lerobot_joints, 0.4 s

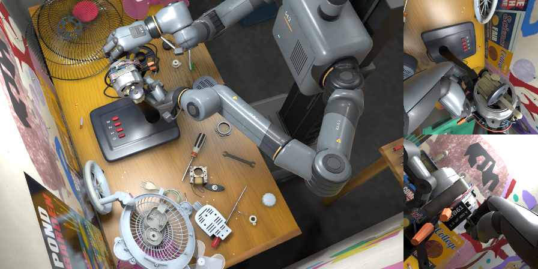R joints 44 12 -20 109 -8 -77 20, 675 -89 391, 64 -10 -77, 76 21 61, 0, tips 15 44 121, 24 50 124, 6 49 121, -14 43 56. L joints 88 75 -80 123 79 -25 -162, 618 1 373, 51 -85 10, -14 4 99, 0, tips 17 -36 108, 24 -53 110, 6 -44 75, -13 -40 67. Torso joints 589. Base. Camera 675 587 1384, -16 -35 -93, -94 33 4
{"right_j1.pos": 44.1, "right_j2.pos": 12.4, "right_j3.pos": -20.4, "right_j4.pos": 109.2, "right_j5.pos": -8.3, "right_j6.pos": -77.2, "right_j7.pos": 19.8, "right_grip.pos": 0, "right_thumb_x.pos": 15.1, "right_thumb_y.pos": 44.5, "right_thumb_z.pos": 121.5, "right_index_x.pos": 23.7, "right_index_y.pos": 49.8, "right_index_z.pos": 123.9, "right_middle_x.pos": 5.6, "right_middle_y.pos": 49.3, "right_middle_z.pos": 121.1, "right_ring_x.pos": -13.6, "right_ring_y.pos": 43.2, "right_ring_z.pos": 56.2, "left_j1.pos": 88.0, "left_j2.pos": 75.1, "left_j3.pos": -80.2, "left_j4.pos": 123.2, "left_j5.pos": 79.4, "left_j6.pos": -24.5, "left_j7.pos": -161.7, "left_grip.pos": 0, "left_thumb_x.pos": 16.5, "left_thumb_y.pos": -36.1, "left_thumb_z.pos": 108.1, "left_index_x.pos": 24.4, "left_index_y.pos": -53.1, "left_index_z.pos": 109.9, "left_middle_x.pos": 5.6, "left_middle_y.pos": -44.1, "left_middle_z.pos": 74.6, "left_ring_x.pos": -13.1, "left_ring_y.pos": -40.2, "left_ring_z.pos": 66.7, "t1.pos": 589.3, "forward.pos": 0.0, "left.pos": 0.0, "turn_left.pos": 0.0}

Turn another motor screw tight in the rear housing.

{"right_j1.pos": 44.4, "right_j2.pos": 12.3, "right_j3.pos": -20.5, "right_j4.pos": 109.3, "right_j5.pos": -8.3, "right_j6.pos": -77.6, "right_j7.pos": 19.7, "right_grip.pos": 0, "right_thumb_x.pos": 21.5, "right_thumb_y.pos": 72.5, "right_thumb_z.pos": 105.9, "right_index_x.pos": 22.7, "right_index_y.pos": 31.9, "right_index_z.pos": 114.8, "right_middle_x.pos": 5.6, "right_middle_y.pos": 40.6, "right_middle_z.pos": 115.7, "right_ring_x.pos": -13.4, "right_ring_y.pos": 42.6, "right_ring_z.pos": 56.5, "left_j1.pos": 83.2, "left_j2.pos": 75.0, "left_j3.pos": -79.6, "left_j4.pos": 124.3, "left_j5.pos": 61.0, "left_j6.pos": -22.1, "left_j7.pos": -154.3, "left_grip.pos": 1, "left_thumb_x.pos": 20.8, "left_thumb_y.pos": -55.8, "left_thumb_z.pos": 95.7, "left_index_x.pos": 23.0, "left_index_y.pos": -34.2, "left_index_z.pos": 94.0, "left_middle_x.pos": 5.6, "left_middle_y.pos": -44.1, "left_middle_z.pos": 71.6, "left_ring_x.pos": -13.1, "left_ring_y.pos": -40.2, "left_ring_z.pos": 63.7, "t1.pos": 589.5, "forward.pos": -0.1, "left.pos": 0.0, "turn_left.pos": 0.0}
